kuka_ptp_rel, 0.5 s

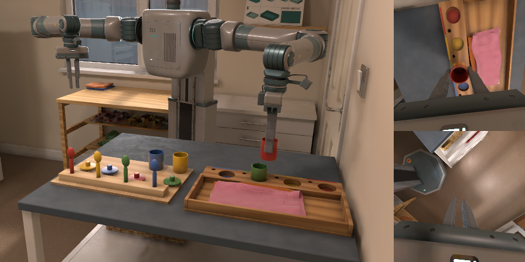R joints 89 59 -83 139 94 -94 19, 416 -263 189, 1 0 -100, 87 -49 0, 16. L joints 75 86 -78 90 90 -87 112, 469 677 136, 0 -1 -100, 95 33 0, 49. Torso joints 765. Base. Camera 1456 1062 505, -80 -52 -30, -55 83 3

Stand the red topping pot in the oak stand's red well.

L: PTP_REL {A1 -2.55, A2 0.95, A3 0.51, A4 -13.52, A5 1.45, A6 2.02, A7 -14.50}
L: GRIP(45.2)
